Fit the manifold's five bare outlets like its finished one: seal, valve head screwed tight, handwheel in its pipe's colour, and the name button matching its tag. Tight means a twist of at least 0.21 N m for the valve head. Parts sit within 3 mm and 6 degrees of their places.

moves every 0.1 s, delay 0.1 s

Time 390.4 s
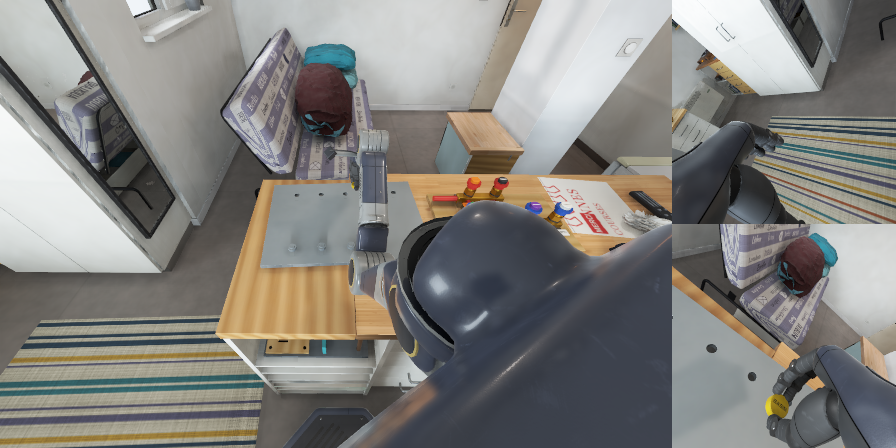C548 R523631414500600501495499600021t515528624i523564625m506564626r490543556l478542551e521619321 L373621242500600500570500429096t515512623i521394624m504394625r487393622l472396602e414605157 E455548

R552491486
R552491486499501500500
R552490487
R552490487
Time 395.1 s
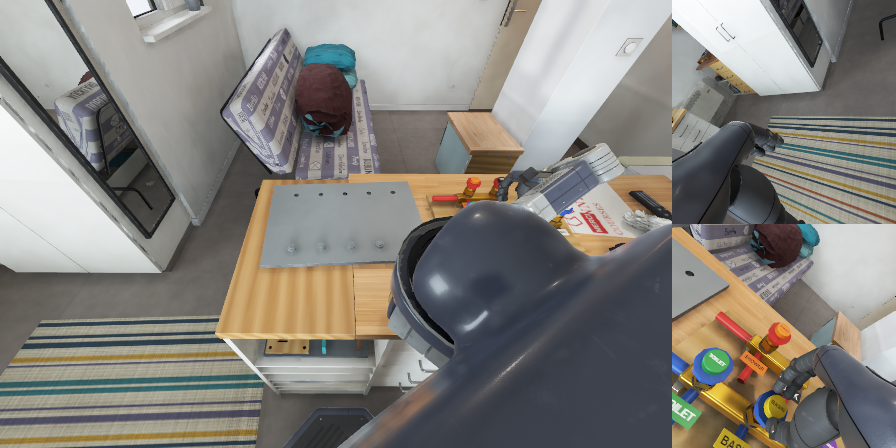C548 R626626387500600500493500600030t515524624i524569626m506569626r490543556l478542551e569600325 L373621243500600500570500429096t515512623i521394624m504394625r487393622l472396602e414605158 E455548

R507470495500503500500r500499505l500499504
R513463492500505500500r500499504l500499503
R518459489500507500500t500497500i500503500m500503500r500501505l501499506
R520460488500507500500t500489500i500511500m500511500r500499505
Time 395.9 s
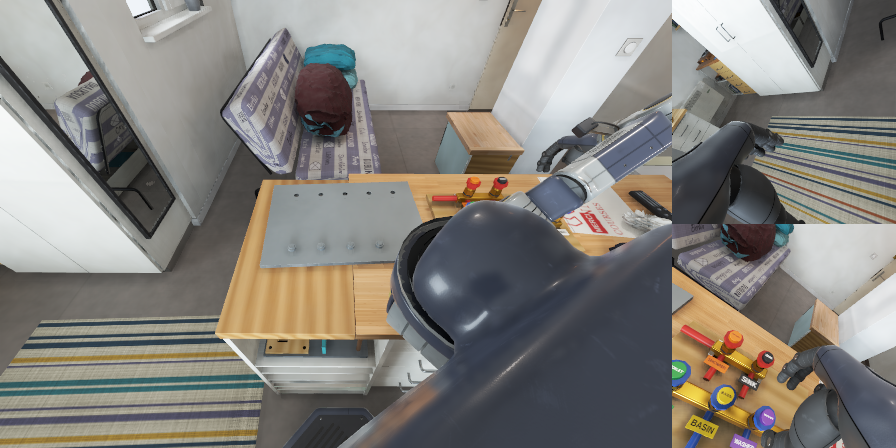C548 R639597381499600500509500600056t514512624i524582626m506582626r490540565l479539559e580583326 L373621243500600500570500429096t515512623i521394624m504394625r487393622l472396602e414605158 E455548

R508491495
R504496497
R501499498
hold
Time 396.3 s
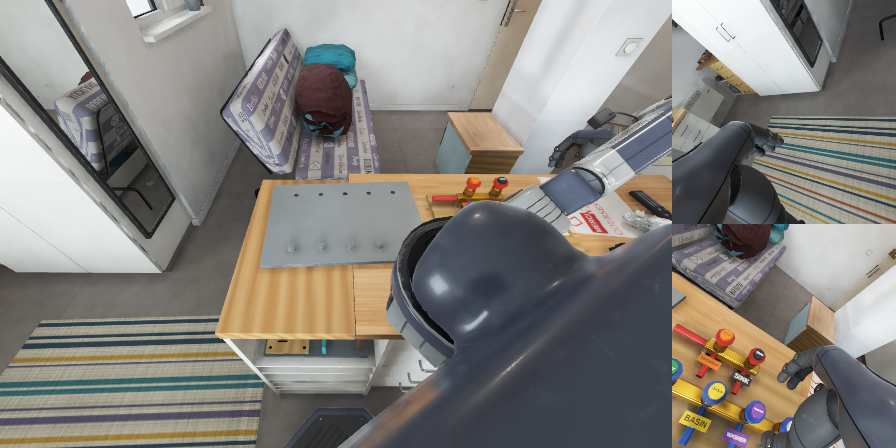C548 R641595380499600500510500600056t514511624i524582626m506582626r490540566l479539559e582580325 L373621243500600500570500429096t515512623i521394624m504394625r487393622l472396602e414605158 E455548

hold
hold
hold
hold
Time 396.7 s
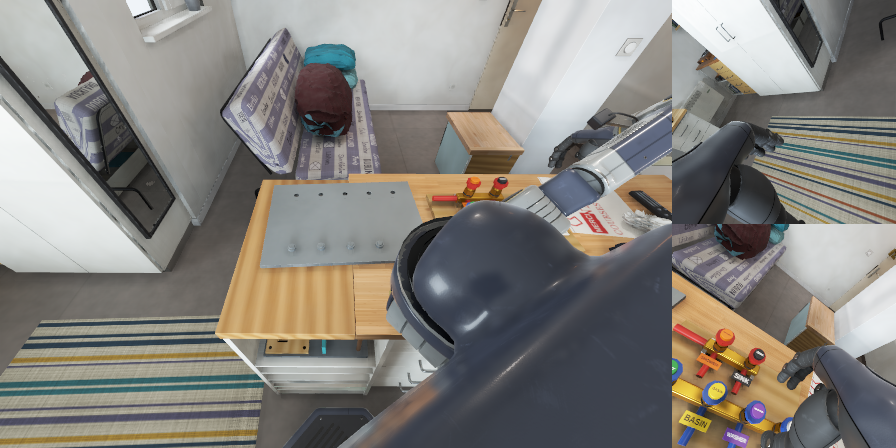C548 R641595380499600500510500600056t514511624i524582626m506582626r490540566l479539559e582580325 L373621243500600500570500429096t515512623i521394624m504394625r487393622l472396602e414605158 E455548

hold
hold
hold
hold
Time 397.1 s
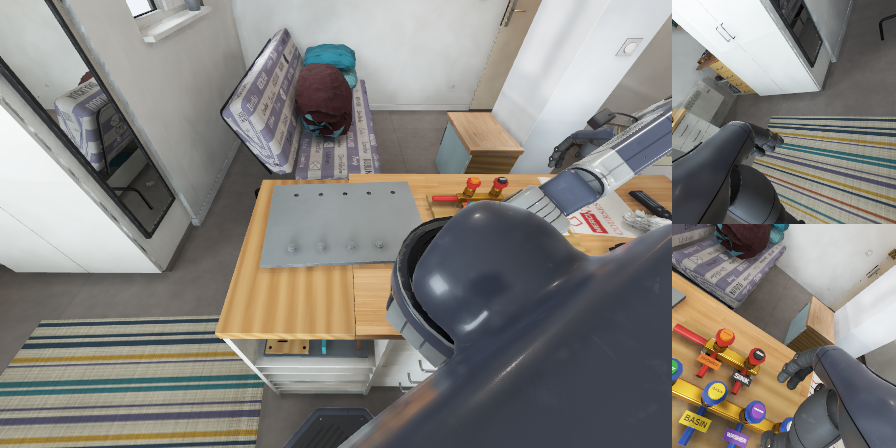C548 R641595380499600500510500600056t514511624i524582626m506582626r490540566l479539559e582580325 L373621243500600500570500429096t515512623i521394624m504394625r487393622l472396602e414605158 E455548

done
